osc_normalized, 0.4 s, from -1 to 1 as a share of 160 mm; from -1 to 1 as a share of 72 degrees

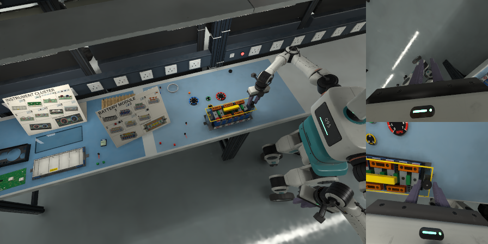R 363 -328 881, 0 0 -100, -97 -24 0, 39. L 333 341 1064, 0 0 -100, 88 -48 0, 22. Base. Camera 827 432 2004, 2 -48 -87, -100 2 -3

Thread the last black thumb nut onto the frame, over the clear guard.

[-0.004, -0.011, 0.062, -0.001, 0.000, 0.007, 0.29, 0.000, 0.000, 0.000, 0.000, 0.000, 0.000, 0.65, 0.000, 0.000, 0.000]
